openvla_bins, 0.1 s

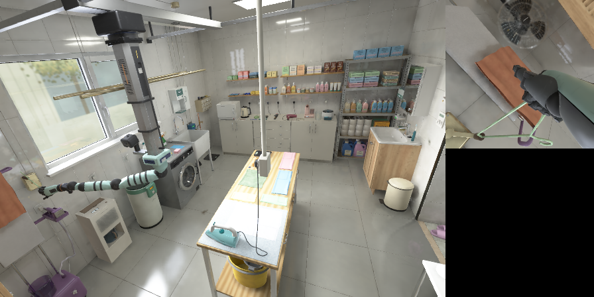R -1451 329 1664, -88 -23 41, -46 54 -71, 0, tips 63 96 80, 23 54 69, 5 53 75, -12 52 75, -29 49 70. Base. Camera 2083, -11 -91 -41

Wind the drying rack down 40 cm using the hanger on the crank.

128 125 127 127 128 125 0 128 128 128 128 128 128 128 128 128 128 128 128 128 128 128 128 128 128
